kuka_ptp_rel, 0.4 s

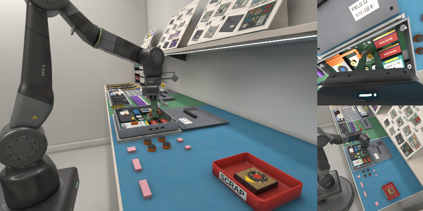R joints -20 23 88 0 68 -141, 498 90 48, 0 0 -100, -33 -94 0, 23. Torso joints 257. Base. Camera 322 -582 256, 27 93 -24, 96 -29 -3

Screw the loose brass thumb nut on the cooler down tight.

PTP_REL {A1 -0.13, A2 0.02, A3 -0.11, A4 -0.10, A5 0.25, A6 44.27}
GRIP(8.6)
